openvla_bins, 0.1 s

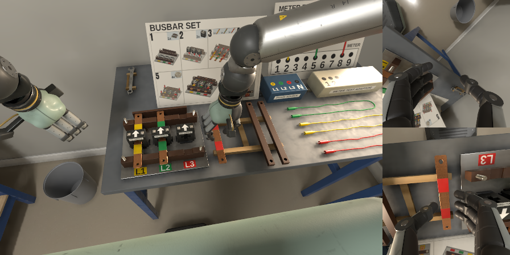R 89 12 623, -7 56 83, -99 6 -13, 32, tips 0 -26 145, 23 24 147, 0 24 146, -23 24 146. L -341 -19 515, -9 26 96, -74 -67 11, 54, tips 0 37 145, 23 -35 147, 0 -35 147, -23 -35 147. Base. Head -9 56. Camera 592, 0 -56 -83

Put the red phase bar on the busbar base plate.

128 130 131 128 128 128 64 128 128 128 128 128 128 128 128 128 128 128 128 128 128 128 128 128 128 110 128 128 128 128 128 128 128 128 128 128 128 128 128 128 128 128 128
